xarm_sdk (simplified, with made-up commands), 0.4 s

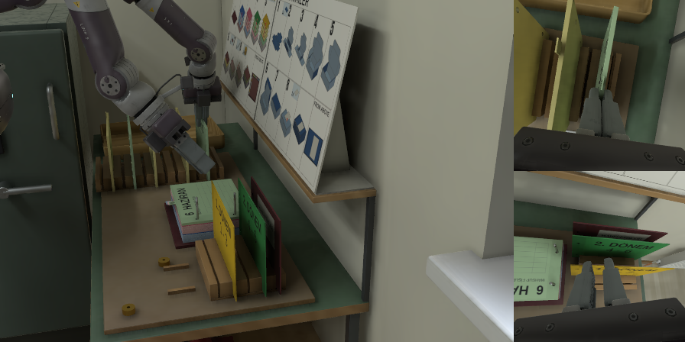R 517 -210 974, 64 -17 -75, 15 -93 34, 16. L 580 264 918, 1 38 -93, 100 0 0, 5. Base. Camera 374 -1288 1391, 21 91 -37, 97 -23 -2
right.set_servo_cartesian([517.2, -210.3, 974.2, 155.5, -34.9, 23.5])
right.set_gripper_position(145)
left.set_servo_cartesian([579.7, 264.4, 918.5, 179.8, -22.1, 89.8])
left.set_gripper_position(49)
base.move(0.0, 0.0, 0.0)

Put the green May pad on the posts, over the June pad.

right.set_servo_cartesian([517.2, -210.5, 974.2, 155.5, -34.9, 23.5])
left.set_servo_cartesian([580.3, 263.8, 932.8, 179.6, -22.1, 89.8])
left.set_gripper_position(4)
base.move(-0.2, 0.0, 0.0)
